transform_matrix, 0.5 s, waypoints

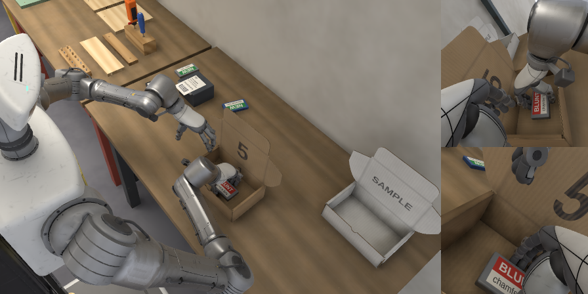R 565 -13 19, 2 0 -100, 100 7 2, 57, tips 13 15 134, 25 88 135, 7 89 135, -11 93 131. L 534 117 153, 0 -1 -100, -57 82 -1, 104, tips 9 10 133, 25 -112 135, 7 -112 135, -11 -113 132. Base. Camera 61 -603 1176, 41 49 -77, 79 -61 3
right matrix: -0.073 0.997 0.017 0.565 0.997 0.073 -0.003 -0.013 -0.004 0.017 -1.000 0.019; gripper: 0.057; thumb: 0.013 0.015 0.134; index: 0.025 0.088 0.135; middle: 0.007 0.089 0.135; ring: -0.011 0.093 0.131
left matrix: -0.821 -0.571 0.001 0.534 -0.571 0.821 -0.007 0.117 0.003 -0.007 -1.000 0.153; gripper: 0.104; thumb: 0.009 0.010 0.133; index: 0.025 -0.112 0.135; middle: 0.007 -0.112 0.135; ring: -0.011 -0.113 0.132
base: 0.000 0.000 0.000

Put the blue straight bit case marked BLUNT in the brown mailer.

right matrix: -0.073 0.997 0.019 0.557 0.997 0.073 -0.002 -0.050 -0.004 0.019 -1.000 0.086; gripper: 0.068; thumb: 0.011 0.009 0.134; index: 0.025 0.094 0.135; middle: 0.007 0.093 0.135; ring: -0.011 0.092 0.131
left matrix: -0.730 -0.683 0.000 0.527 -0.683 0.730 -0.009 0.212 0.006 -0.007 -1.000 0.138; gripper: 0.075; thumb: 0.012 -0.007 0.134; index: 0.025 -0.094 0.136; middle: 0.007 -0.097 0.135; ring: -0.011 -0.097 0.132
